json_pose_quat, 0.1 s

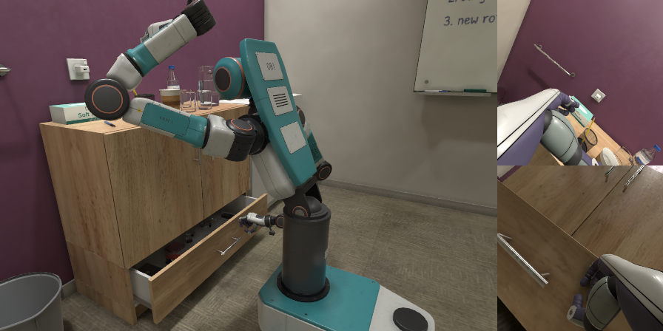R 430 -256 199, 66 18 -73, 71 20 68, 3, tips 18 32 104, 18 64 105, 6 36 87, -9 31 78, -18 32 70. L 452 157 1080, 65 -71 -27, -73 -69 4, 93, tips 15 10 122, 21 -103 119, 4 -105 123, -13 -106 119, -28 -101 98. Camera -311 903 993, 49 -81 -31, -86 -51 -1
{"right": {"position": [0.430, -0.256, 0.199], "rotation": [0.222, 0.563, 0.741, 0.290], "gripper": 0.003, "thumb": [0.018, 0.032, 0.104], "index": [0.018, 0.064, 0.105], "middle": [0.006, 0.036, 0.087], "ring": [-0.009, 0.031, 0.078], "little": [-0.018, 0.032, 0.070]}, "left": {"position": [0.452, 0.157, 1.080], "rotation": [0.255, 0.738, -0.304, 0.546], "gripper": 0.093, "thumb": [0.015, 0.010, 0.122], "index": [0.021, -0.103, 0.119], "middle": [0.004, -0.105, 0.123], "ring": [-0.013, -0.106, 0.119], "little": [-0.028, -0.101, 0.098]}}

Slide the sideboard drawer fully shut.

{"right": {"position": [0.483, -0.255, 0.199], "rotation": [0.215, 0.567, 0.743, 0.283], "gripper": 0.006, "index": [0.017, 0.066, 0.105], "middle": [0.006, 0.038, 0.089], "little": [-0.018, 0.032, 0.071]}}
